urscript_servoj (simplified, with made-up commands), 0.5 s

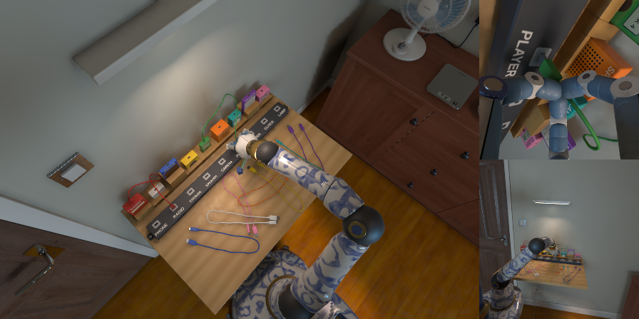R joints 90 42 79 105 -58 33 14, 569 -277 71, 63 -12 -77, 77 -2 64, 0, tips 0 -5 132, 6 5 133, -9 4 134. Torso joints 395. Base. Camera 236 71 1052, 26 -29 -92, -73 -68 0
servoj([1.5760, 0.7322, 1.3747, 1.8277, -1.0077, 0.5757, 0.2437])
rq_move(255)
set_thumb([0.000, -0.005, 0.132])
set_index([0.006, 0.005, 0.133])
set_middle([-0.009, 0.004, 0.134])
set_torso([0.395])
set_base([0.000, 0.000, 0.0000])

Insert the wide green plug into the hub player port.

servoj([1.5686, 0.7305, 1.3611, 1.8349, -1.0130, 0.5687, 0.2521])
rq_move(217)
set_thumb([0.000, 0.012, 0.115])
set_index([-0.020, -0.012, 0.104])
set_middle([0.018, -0.010, 0.105])
